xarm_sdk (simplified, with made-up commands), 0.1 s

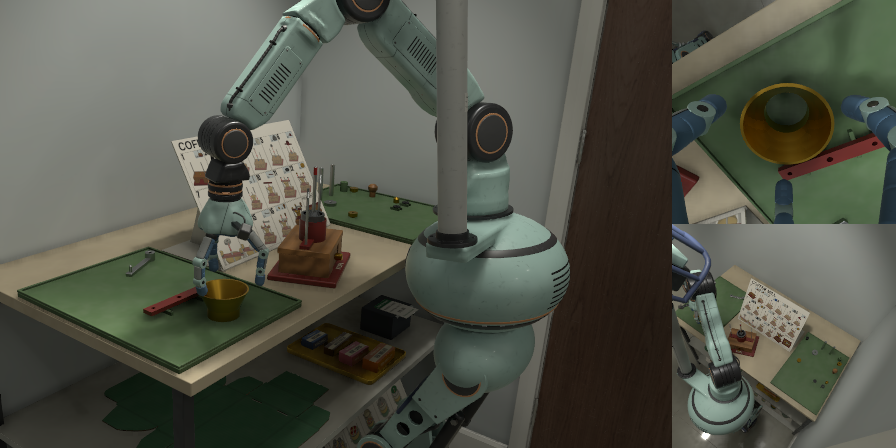R 229 461 87, 0 0 -100, 83 56 0, 106, tips 0 -61 147, 52 31 147, -53 30 147. Base. Camera -533 1267 563, 52 -79 -32, -82 -56 6
arm.set_servo_cartesian([228.8, 460.8, 86.8, -179.8, -0.1, 124.0])
arm.set_gripper_position(632)
arm.move_thumb(0.0, -60.9, 146.9)
arm.move_index(52.3, 30.6, 146.8)
arm.move_middle(-52.9, 30.4, 146.8)
base.move(0.0, 0.0, 0.0)

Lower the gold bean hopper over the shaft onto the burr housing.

arm.set_servo_cartesian([230.1, 460.5, 59.8, -179.8, 0.0, 124.0])
arm.set_gripper_position(634)
arm.move_thumb(0.0, -61.1, 146.9)
arm.move_index(52.5, 30.9, 146.8)
arm.move_middle(-52.8, 31.0, 146.7)
base.move(-0.1, 0.2, 0.0)
